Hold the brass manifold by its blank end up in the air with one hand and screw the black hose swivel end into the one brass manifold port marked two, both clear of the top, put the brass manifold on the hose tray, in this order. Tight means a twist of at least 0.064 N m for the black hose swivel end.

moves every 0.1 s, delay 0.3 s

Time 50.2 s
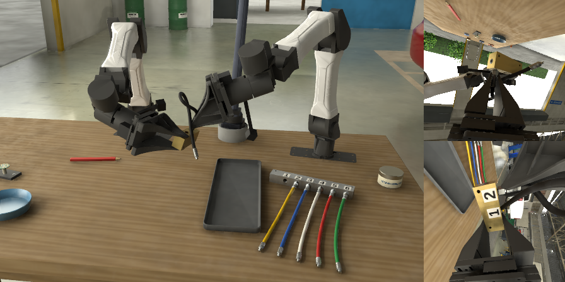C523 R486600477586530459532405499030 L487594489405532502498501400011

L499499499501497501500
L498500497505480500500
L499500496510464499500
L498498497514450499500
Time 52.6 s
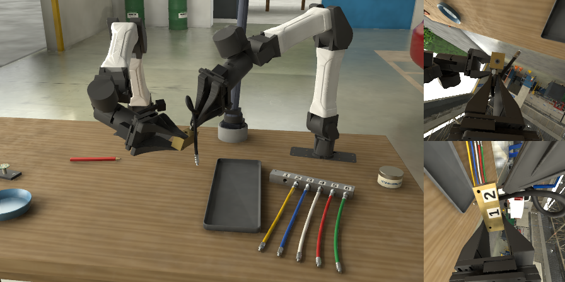C523 R486600477586530459532405498030 L488593488433542439573524436011

L500502503485552501500
L500501502489539501500
L501501502493527501500
L501501501497515500500
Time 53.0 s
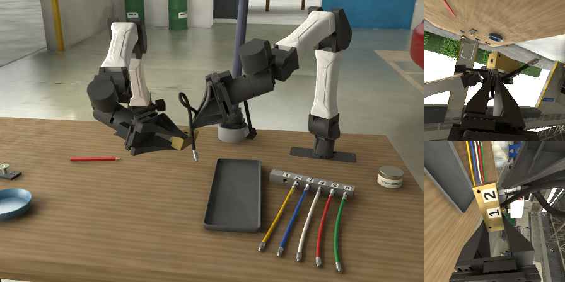C523 R485600477586530459532405498030 L487594489405532497504502400011

hold
hold
hold
L500500500500500500500
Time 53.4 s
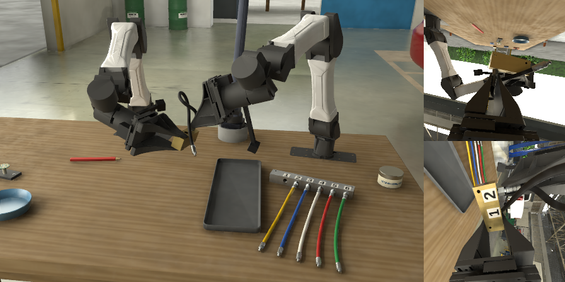C523 R485600477586530459532405498030 L487594489410533530465489407011

hold
hold
hold
L500500500500500500500
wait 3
L500500500502496500514
L501501500504491500500
L501501498508478499500
L500499497511465499500
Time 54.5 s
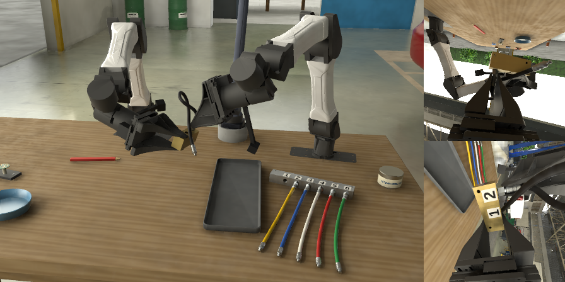C523 R486600477586530459532405498030 L487594489411533531464489408011

L499498497514451499500
L499498497516443500500
L500498496517440500500
L502499495518438500500
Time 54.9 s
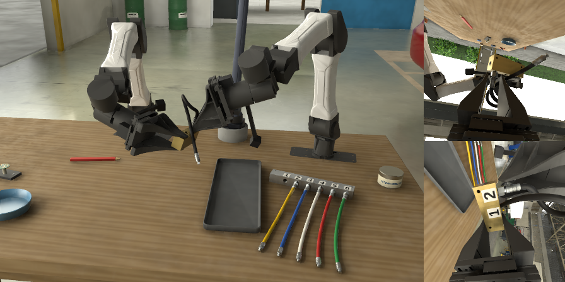C523 R485600477586530459532405498030 L488595489406533505496502400025

L503499494518438499500
L505500495519437498500
L504498496516442498500
L504499498514448498500
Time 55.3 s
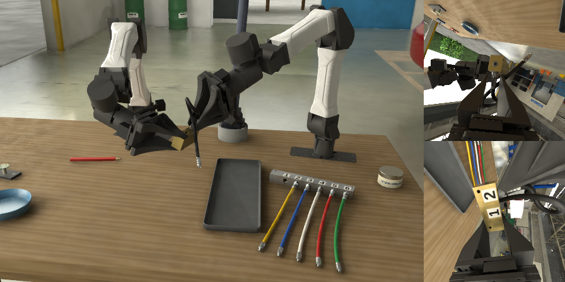C523 R486600477586530459532405498030 L487595489427541446566524429025

L504501498510461498500
L503501498508473498490
L503502498503488498484
L502501497498502499500
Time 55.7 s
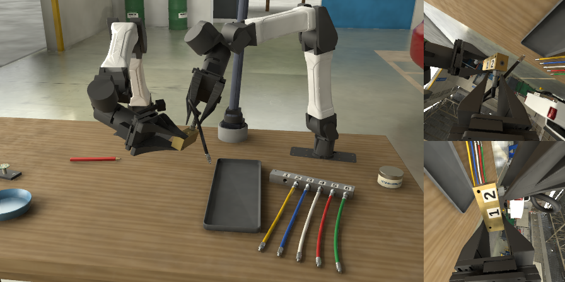C523 R486600477586530459532405498030 L488594488477557421595531496025

L500500496492519500496
L498501498488535501500
L497501498484549502500
L497501499482558502500
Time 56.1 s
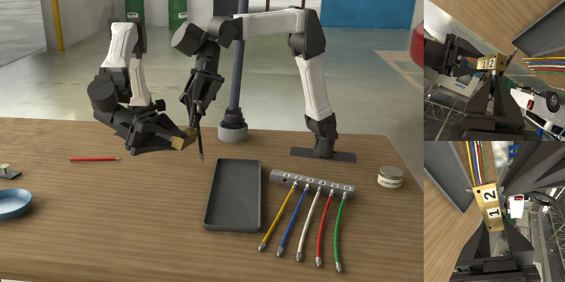C523 R486600477586530459532405499030 L489594488487560421595530506011

L497501500480562502500
L497501502479564502500
L498501503479564502500
L499501504480562502500
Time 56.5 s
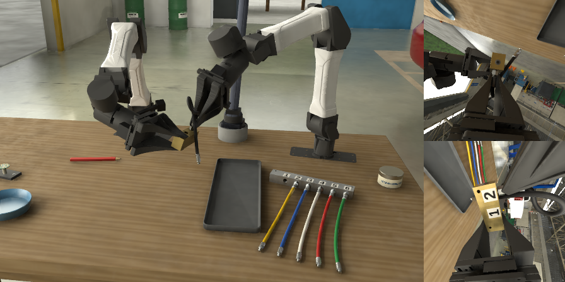C523 R486600477586530459532405499030 L488594488438544436578526443011

L500501504482559502500
L501500504485552501500
L502500503489540501500
L502499502493528501514
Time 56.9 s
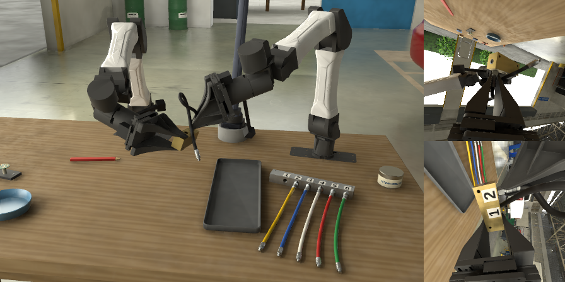C523 R486600477586530459532405498030 L487594489405532494508503400011

L501500502498512501500
L500500501503497500500
L499499497507479500500
L499500495511464499500
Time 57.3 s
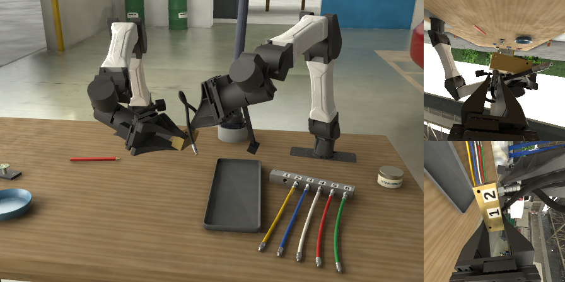C523 R486600477586530459532405498030 L487594489411533532463489408018

L499498497514451499500
L498497497517442500500
L500498497518437500500
L502499495519436500500
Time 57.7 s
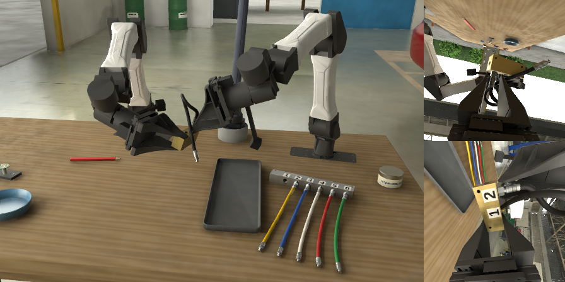C523 R486600477586530459532405498030 L487595489406533510490500401025

L504499494519436499500
L505499495519437498500
L505498497517439498500
L504499498514447498500
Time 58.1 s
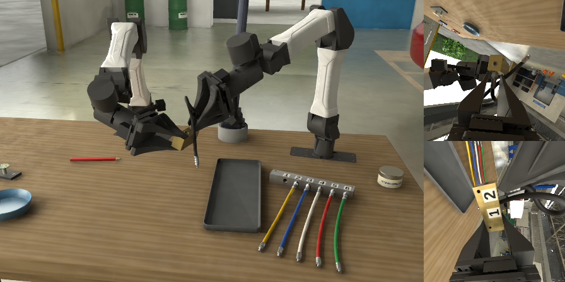C523 R486600477586530459532405498030 L487595489425540448564523426025

L503500499510459498500
L503500498507472498490
L503501498503488499490
L502501497498502499490
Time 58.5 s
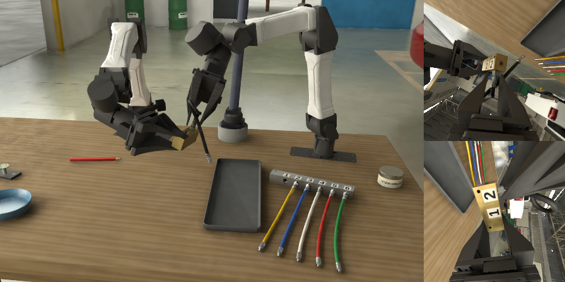C523 R486600477586530459532405499030 L488594488477558422595531495025

L500501497493518500493
L498500497488533501500
L497500498485548502500
L497500498482556502500
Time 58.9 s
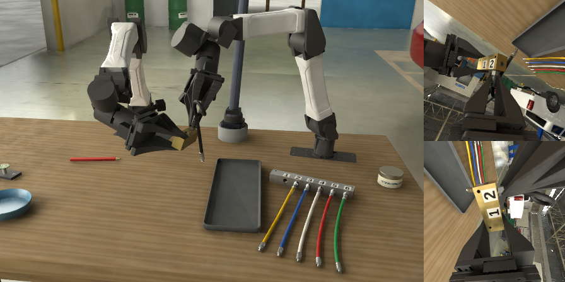C523 R486600477586530459532405499030 L489594488487560421595529507011

L497500500480560502500
L497500501480562503500
L497500502480562502500
L498500503480560502500
